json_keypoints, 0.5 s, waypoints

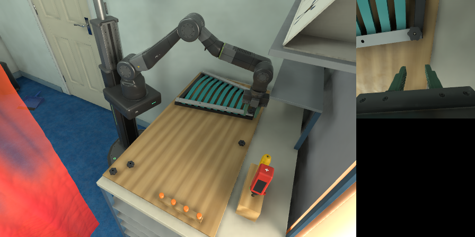R 710 247 94, 0 1 -100, 90 45 0, 40. Base. Camera 1010 -538 745, -53 52 -67, 69 72 1
{"arm": {"points": [709.5, 245.9, 214.1, 682.9, 233.4, 93.9, 736.3, 260.0, 94.2]}, "base": [0.0, 0.0, 0.000]}

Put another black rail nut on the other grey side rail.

{"arm": {"points": [762.6, 121.3, 206.6, 748.3, 94.1, 86.5, 777.6, 149.5, 86.8]}, "base": [0.0, -0.1, 0.000]}
